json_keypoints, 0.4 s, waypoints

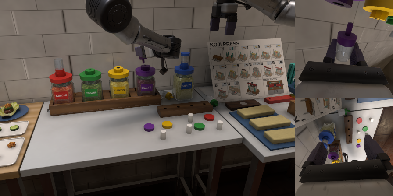R 160 -60 350, -1 0 -100, -98 17 1, 94. L 341 217 257, 94 25 -23, -27 96 -3, 35. Base. Camera -561 675 515, 79 -43 -44, -47 -88 0
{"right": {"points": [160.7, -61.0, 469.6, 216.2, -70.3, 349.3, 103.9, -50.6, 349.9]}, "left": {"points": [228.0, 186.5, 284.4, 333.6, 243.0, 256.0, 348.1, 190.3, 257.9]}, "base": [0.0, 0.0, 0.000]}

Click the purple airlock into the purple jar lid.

{"right": {"points": [160.8, -61.3, 468.7, 216.3, -70.5, 348.4, 104.0, -50.7, 349.1]}, "left": {"points": [239.6, 163.5, 255.9, 349.0, 216.6, 244.2, 360.8, 172.7, 244.0]}, "base": [0.1, 0.2, 0.000]}
